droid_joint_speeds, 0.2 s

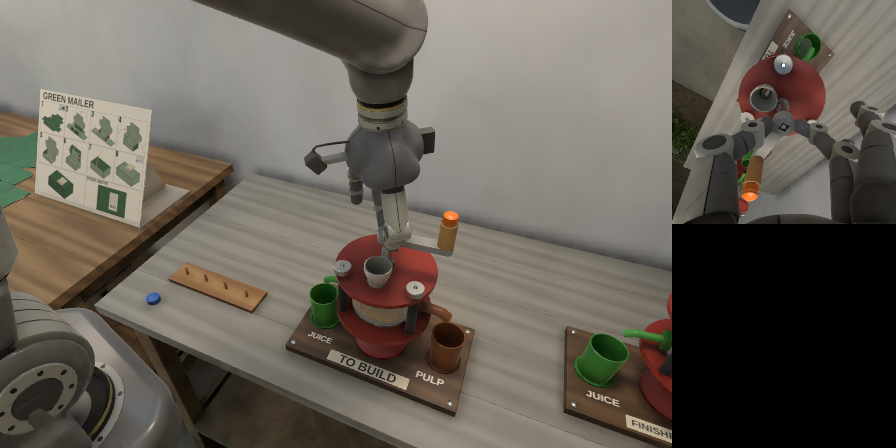R joints -4 5 -26 111 -16 69 -88, 503 -161 283, 10 -4 -99, 67 74 4, 25, tips 0 -26 175, 30 95 176, 0 23 178, -30 96 176. Torso joints 704. Base. Camera 96 -404 658, 60 51 -61, 63 -78 -3

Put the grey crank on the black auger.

[0.00, 0.03, 0.00, 0.02, 0.03, -0.05, 0.01, 0.93, 0.000, 0.000, 0.000, 0.000, 0.000, 0.000, 0.000, 0.000, 0.000, 0.000, 0.000, 0.000, 0.000, 0.000, 0.000, 0.00]
